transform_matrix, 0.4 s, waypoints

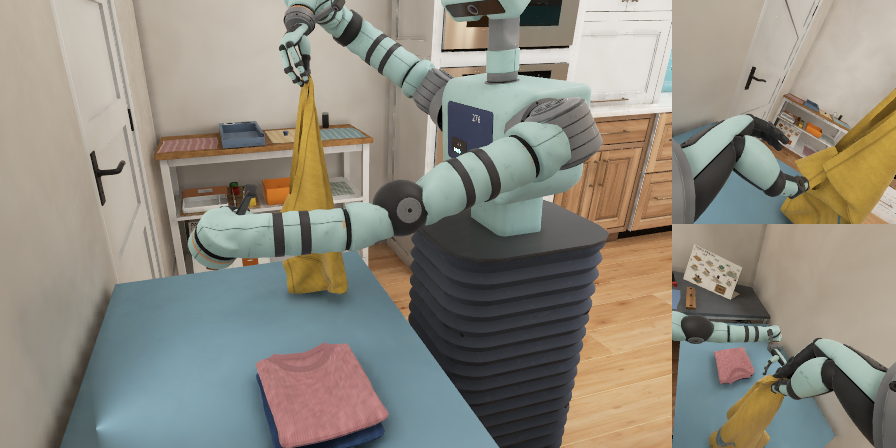R 438 -61 504, -22 27 -94, 78 63 0, 0, tips 11 35 105, 18 41 105, 4 43 106. L 565 46 261, -73 -61 -31, -64 77 0, 50, tips 13 -8 104, 18 -70 105, 3 -71 105. Base. Camera 616 885 588, -22 -90 -39, -97 25 -2
right matrix: -0.589 0.778 -0.217 0.438 0.731 0.628 0.266 -0.061 0.343 -0.002 -0.939 0.504; gripper: 0.000; thumb: 0.011 0.035 0.105; index: 0.018 0.041 0.105; middle: 0.004 0.043 0.106
left matrix: -0.240 -0.643 -0.728 0.565 -0.200 0.766 -0.611 0.046 0.950 -0.001 -0.312 0.261; gripper: 0.050; thumb: 0.013 -0.008 0.104; index: 0.018 -0.070 0.105; middle: 0.003 -0.071 0.105
base: 0.000 0.000 0.000

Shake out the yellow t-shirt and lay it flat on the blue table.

right matrix: -0.590 0.778 -0.217 0.438 0.731 0.629 0.266 -0.061 0.343 -0.002 -0.939 0.504; thumb: 0.016 0.065 0.089; index: 0.015 0.023 0.095; middle: 0.004 0.032 0.099
left matrix: -0.240 -0.642 -0.728 0.565 -0.200 0.766 -0.611 0.045 0.950 -0.001 -0.312 0.262; gripper: 0.051; index: 0.018 -0.071 0.105
